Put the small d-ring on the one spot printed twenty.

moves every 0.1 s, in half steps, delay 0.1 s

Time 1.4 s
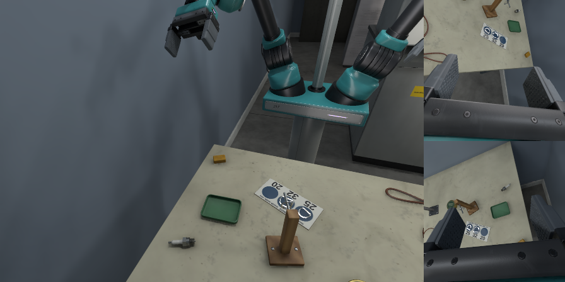C537 R484533385476557422411520541094 L630558383430552452430459558094

hold
R506508495
R515520486502496502500
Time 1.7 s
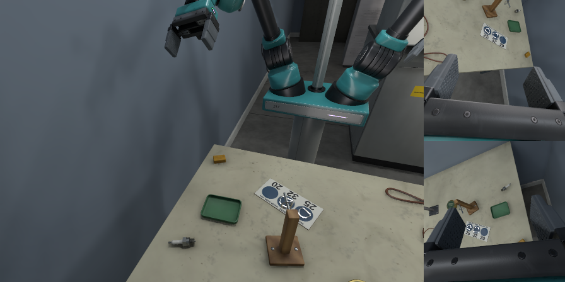C537 R484534384476557422411520541094 L630558383430552452430459558094

R528536475502494504500
R541548468505492506500
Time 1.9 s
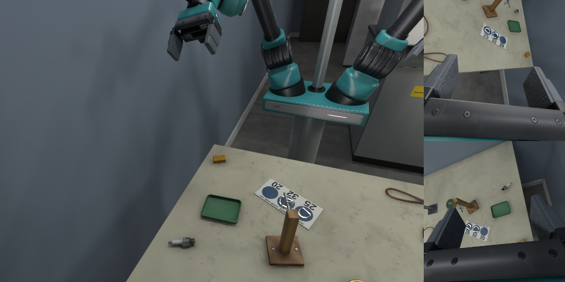C537 R487537382477558422410518540094 L630558383430552452430459558094

R547556465505490506493
R547556465505490506500
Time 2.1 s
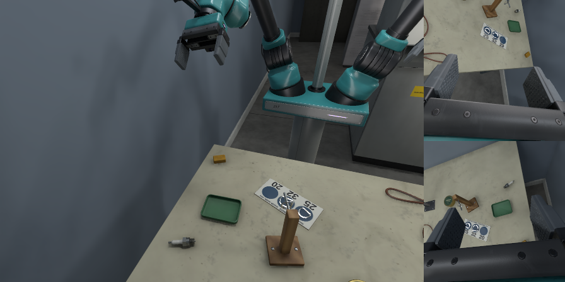C537 R492543378478559422408515537087 L630558383430552452430459558094

R547558465505490506493
R553560463505490506500
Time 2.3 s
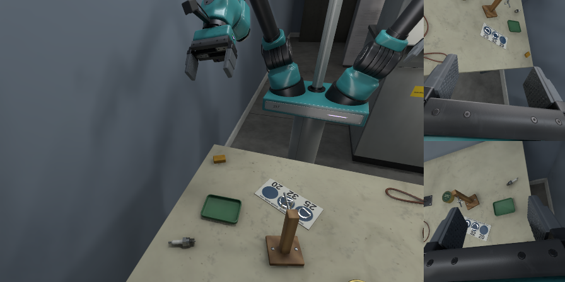C537 R498550374480560423407512534080 L630558383430552452430459558094

R557566462505490506493
R560570458505488508500
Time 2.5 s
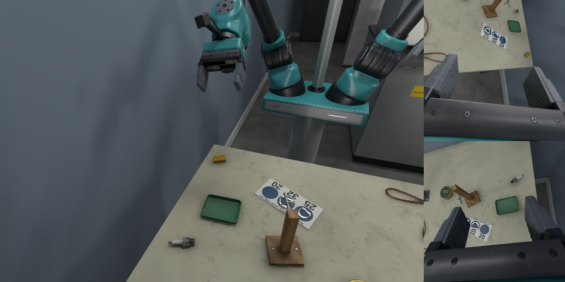C537 R504557370481561423405509531073 L630558383430552452430459558094

R560572456505488508493
R564572454505486508500
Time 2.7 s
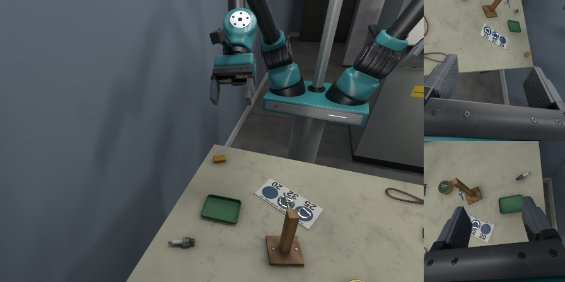C537 R511565365482562424404506527066 L630558383430553452430459558094

R562572454505486506493
R560572452507488505500
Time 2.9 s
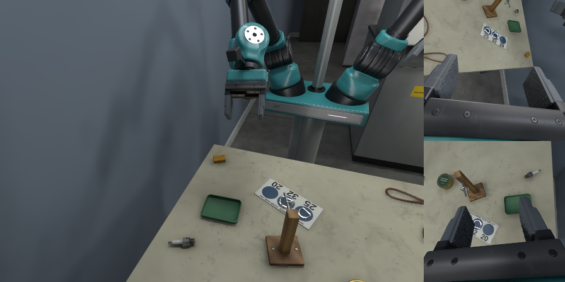C537 R518573360485563424402503521058 L630558383430553452430459558094

R558574452507488507496
R559574450505488508500
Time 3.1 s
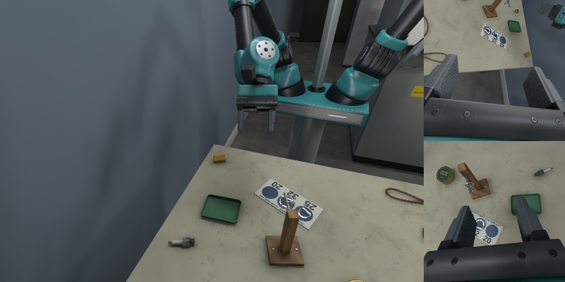C537 R524581354487565425401499517054 L630558383430553452430459558094

R553574447505488508500
R545572447507488507500
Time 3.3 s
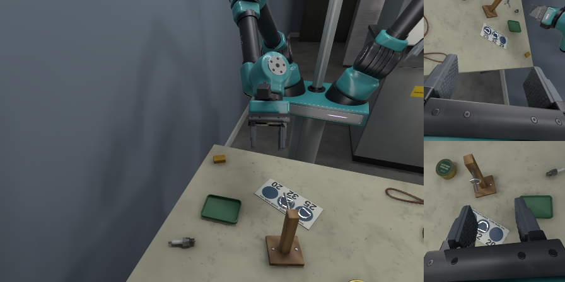C537 R530590348488566426401496512054 L630558383430553452430459558094

R535568448505490508500
R524554455503492506500
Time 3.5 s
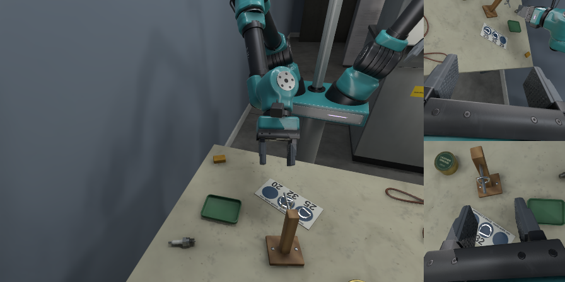C537 R534598343489567427401493508054 L630558383430553452430459558094

R509536469502494504497
R502518482
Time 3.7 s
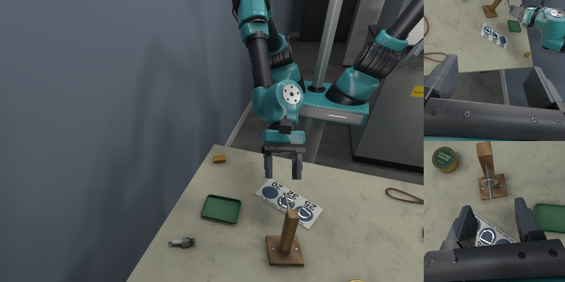C537 R535602339490568427401492506054 L630558383430553452430459558094

hold
hold
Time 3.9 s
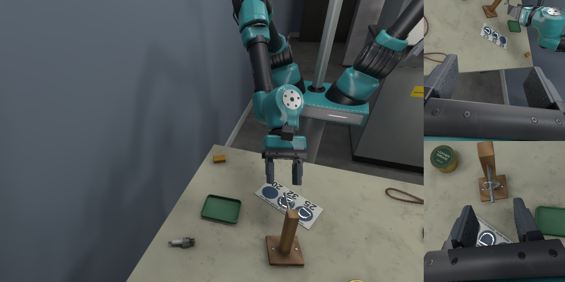C537 R536603338490568427401491506051 L630558383430552452430459558094

hold
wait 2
R498510484500500500497
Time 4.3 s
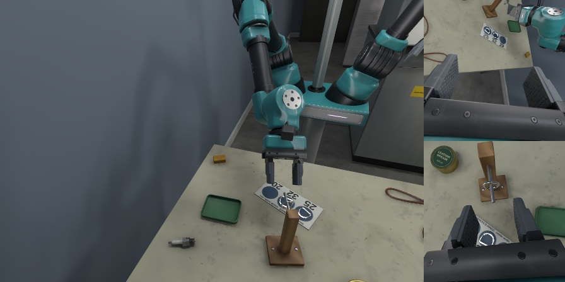C537 R536603338490568427401491506051 L630558383430552452430459558094

R497520470500498502493
R496526464
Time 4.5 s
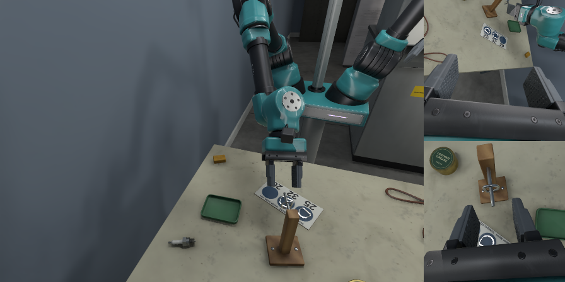C537 R535605335490568427401491505044 L630558383430553452430459558094

R494526464
R497524470
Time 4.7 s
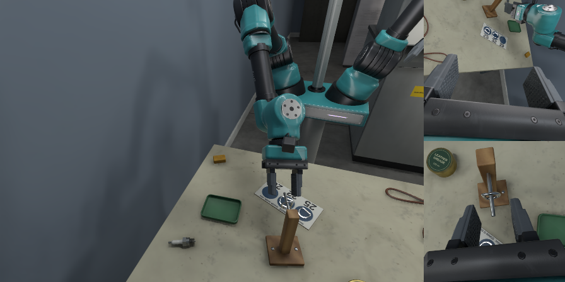C537 R535608331490568427401491505044 L630558383430552452430459558094

R498518480
R499508490
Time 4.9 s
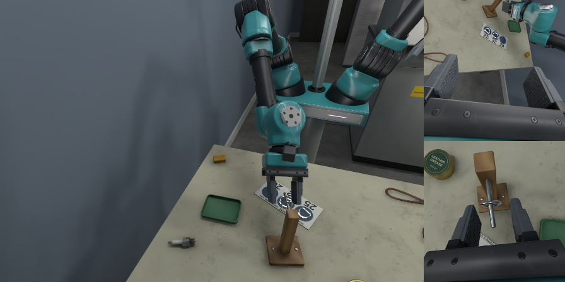C537 R534610329490568427401491505044 L630558383430552452430459558094

R500502496500500500497
hold
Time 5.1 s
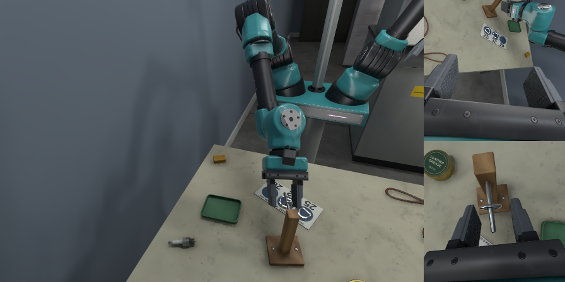C537 R534610328490568427401491505044 L630558383430552452430459558094

hold
R500500500500500500460
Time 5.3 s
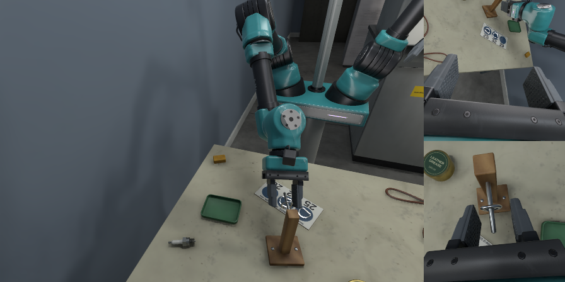C537 R534610328490568427401491505044 L630558383430552452430459558094

R500500500500500500460
R500500500500500500461
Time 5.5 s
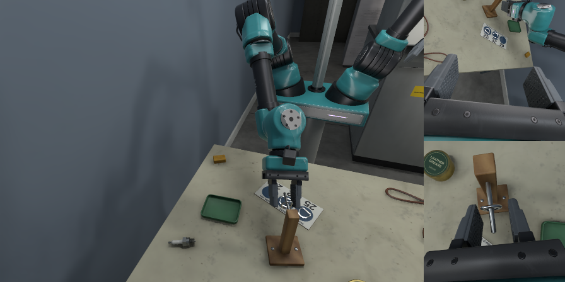C537 R534610328490568427401491505030 L630558383430552452430459558094

hold
hold
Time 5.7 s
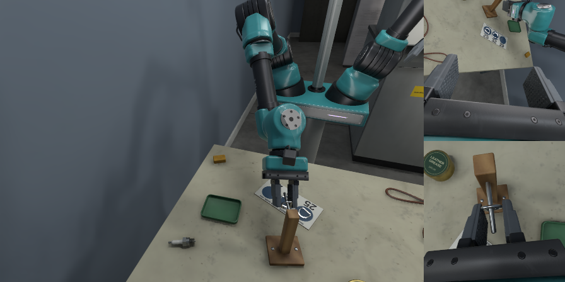C537 R534610328490568427401491505024 L630558383430552452430459558094

hold
hold
R501494510
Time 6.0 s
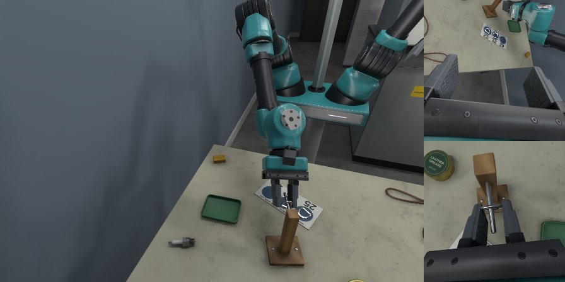C537 R534610328490568427401491505024 L630558383430552452430459558094

R500490520
R499492530
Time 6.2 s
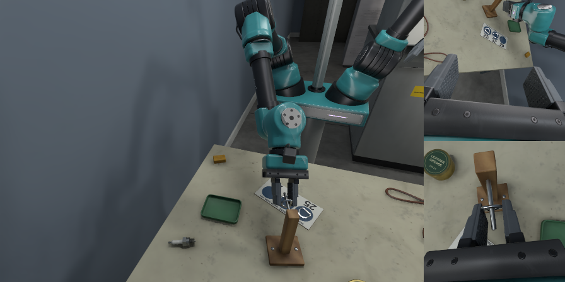C537 R534609330490568427401490505024 L630558383429552452430459558094

R502500538502500500500
R502500540504504498500
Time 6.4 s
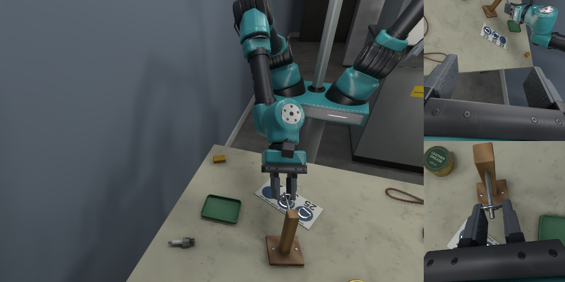C537 R535609334490568427401490505024 L630558383429552452430459558094

R502502540508508495500
R501502534511512491500
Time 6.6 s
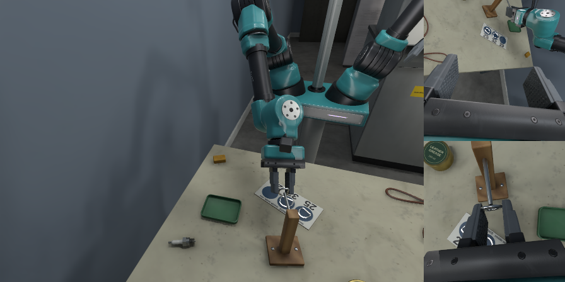C537 R535609339489570429401492507024 L630558383429552452430459558094

R503506528515516488500
R503508526517518488500
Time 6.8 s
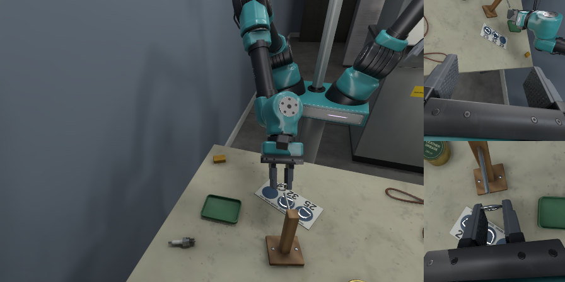C537 R535609342489574434401496513024 L630558383429552452430459558094

R503508526517518490500
R503512526517520488500
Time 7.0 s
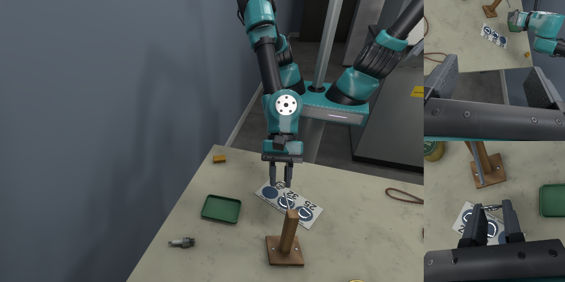C537 R535610345488579439402500519024 L630558383430552452430459558094

R502512524519520486500
R502514524521522486500
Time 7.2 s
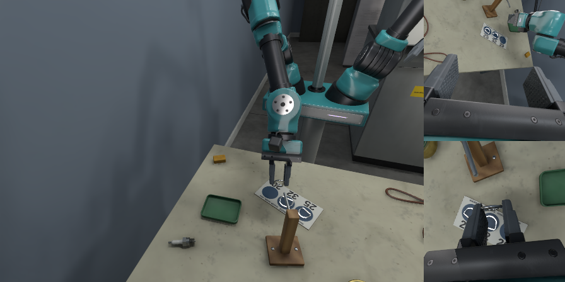C537 R535612347488583446404504527024 L630558383430553452430459558094

R504514524523524486500
R504516522523524486500
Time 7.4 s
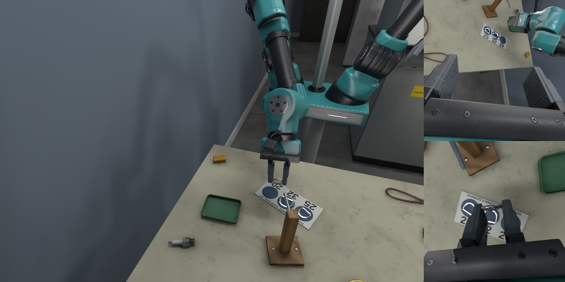C537 R535613350488588454407506536024 L630558383430553452430459558094

R502516522523524484500
R502516520523524484500
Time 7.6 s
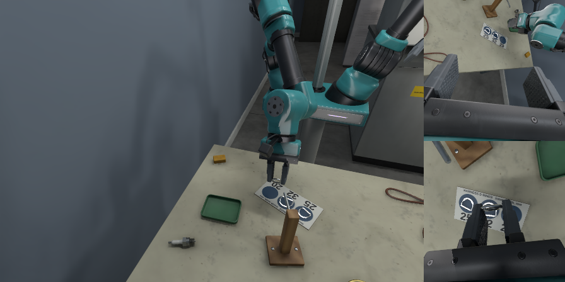C537 R535615352490592462411509545024 L630558383430553452430459558094

R504516518525524484500
R504516518525524484500
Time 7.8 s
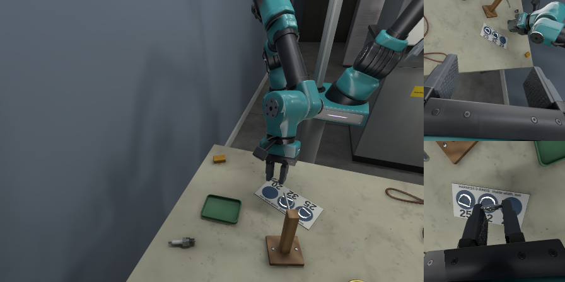C537 R536617354493595471416510553024 L630558383430552452430459558094

R502516518523524484500
R500518516523524484500
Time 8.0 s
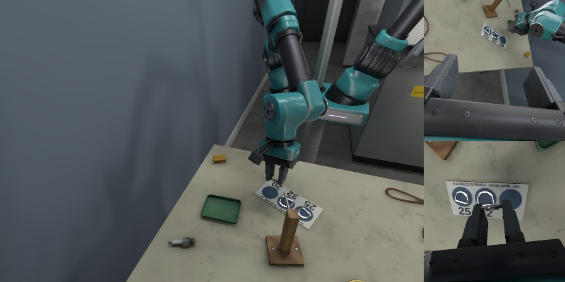C537 R536618357497598480422510562024 L630558383430552452430459558094

R502520516523524484500
R502520516523522484500
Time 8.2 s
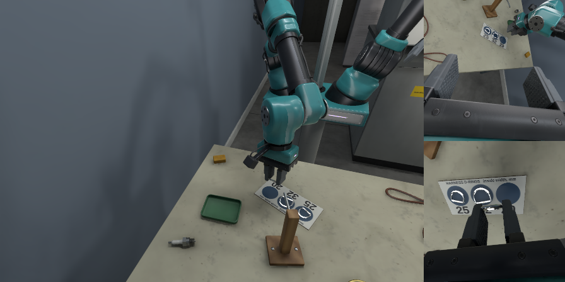C537 R536621358501599488429509570024 L630558383430552452430459558094

R501520514523522484500
R499522512523524484500
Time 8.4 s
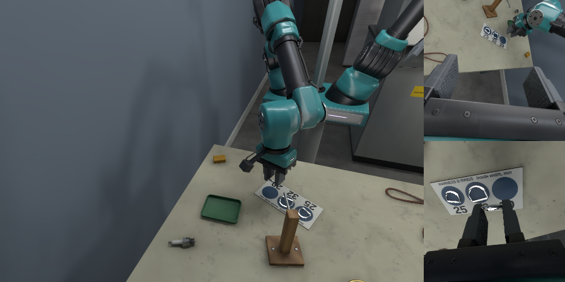C537 R536623360507600496436507576024 L630558383430552452430459558094

R501526512521524484500
R499528512521522484500
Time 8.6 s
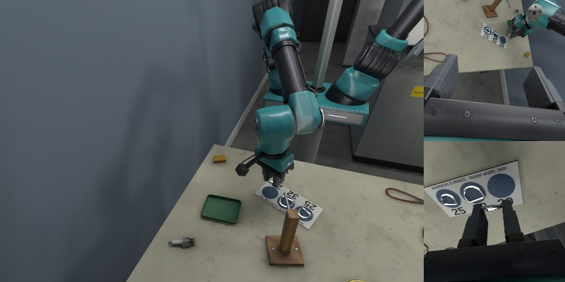C537 R536626361513599503444505583024 L630558383430552452430459558094

R499528508519520486500
R500524504515516488500
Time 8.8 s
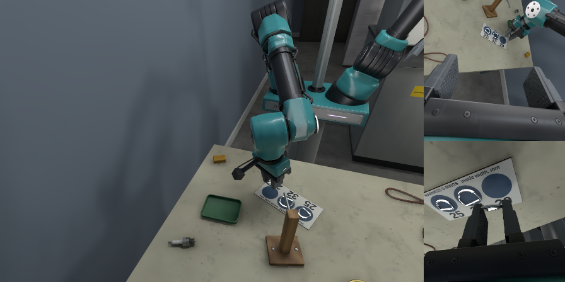C537 R536629362519598509450502587024 L630558383430552452430459558094

R500516502509510493500
R500508502
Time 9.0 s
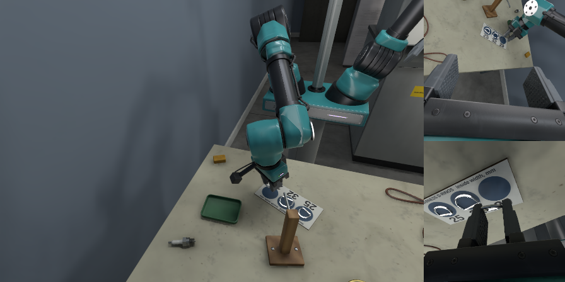C537 R537631363522597512454500589024 L630558383430552452430459558094

hold
hold
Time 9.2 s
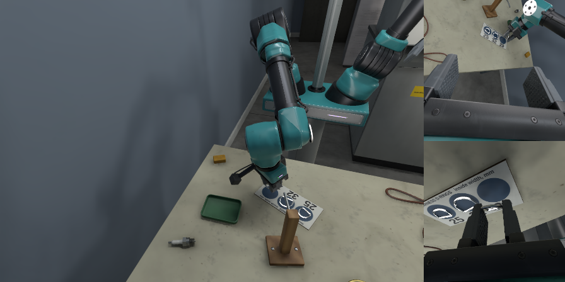C537 R537631363523597512454499589024 L630558383430552452430459558094

hold
R504512504
R509524507
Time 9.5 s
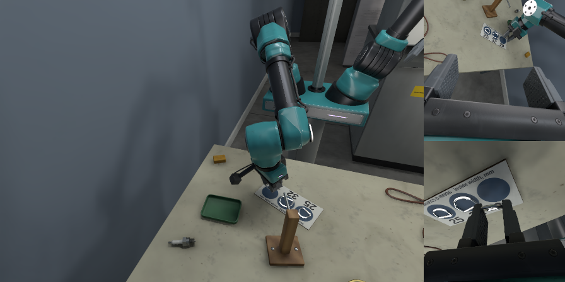C537 R537631363522597512454500589024 L630558383430552452430459558094

R509526507
R504522504500500498500
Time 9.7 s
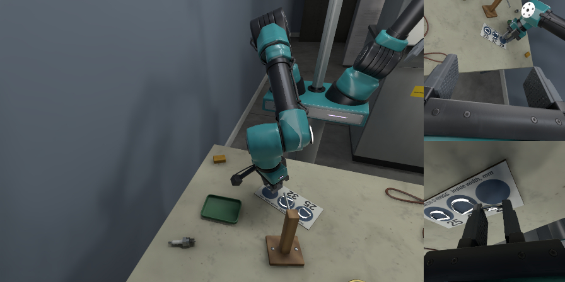C537 R538634364522597512454499589024 L630558383430552452430459558094

R502520502
R500514500
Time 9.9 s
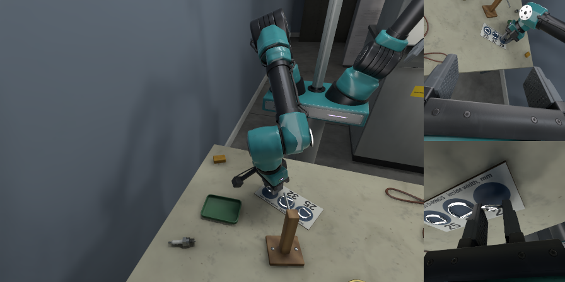C537 R538637364523597512454500589024 L630558383430552452430459558094

R502506500
R500502500
